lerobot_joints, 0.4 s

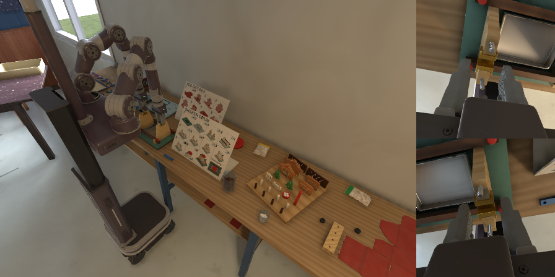R joints -29 54 -4 124 -1 6 30, 359 -28 167, 0 0 -100, 1 -100 0, 36. L joints -5 32 27 116 2 5 6, 356 165 185, 0 0 -100, 5 -100 0, 36. Torso joints 914. Base. Camera -279 -1008 993, 56 50 -65, 67 -75 0
{"right_j1.pos": -28.5, "right_j2.pos": 54.0, "right_j3.pos": -4.0, "right_j4.pos": 123.7, "right_j5.pos": -1.4, "right_j6.pos": 5.9, "right_j7.pos": 29.5, "right_grip.pos": 38, "left_j1.pos": -4.6, "left_j2.pos": 31.6, "left_j3.pos": 27.1, "left_j4.pos": 116.2, "left_j5.pos": 1.7, "left_j6.pos": 5.2, "left_j7.pos": 5.8, "left_grip.pos": 38, "t1.pos": 914.3, "forward.pos": 0.0, "left.pos": 0.0, "turn_left.pos": 0.0}

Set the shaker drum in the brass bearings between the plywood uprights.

{"right_j1.pos": -28.5, "right_j2.pos": 52.8, "right_j3.pos": -4.3, "right_j4.pos": 124.0, "right_j5.pos": -1.1, "right_j6.pos": 7.3, "right_j7.pos": 29.2, "right_grip.pos": 38, "left_j1.pos": 6.0, "left_j2.pos": 27.1, "left_j3.pos": 24.7, "left_j4.pos": 118.6, "left_j5.pos": 1.8, "left_j6.pos": 10.0, "left_j7.pos": 26.5, "left_grip.pos": 38, "t1.pos": 914.3, "forward.pos": 0.0, "left.pos": 0.1, "turn_left.pos": 0.0}
